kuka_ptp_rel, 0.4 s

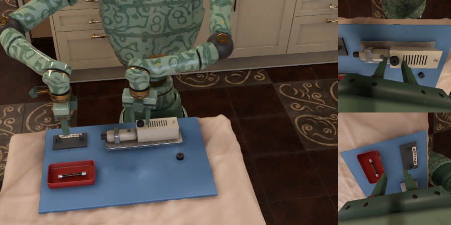R joints 65 60 -69 102 107 -105 -16, 456 -337 918, 0 -1 -100, -100 1 0, 42. L joints 71 -4 -87 75 100 -107 -80, 413 -91 878, -3 -1 -100, 23 97 -2, 38. Torso joints 355. Base. Camera 1635 -178 1949, -75 11 -65, 15 99 0

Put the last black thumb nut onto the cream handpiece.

R: GRIP(43.0)
L: PTP_REL {A1 2.38, A2 3.85, A3 0.98, A4 1.93, A5 2.48, A6 -0.48, A7 7.88}
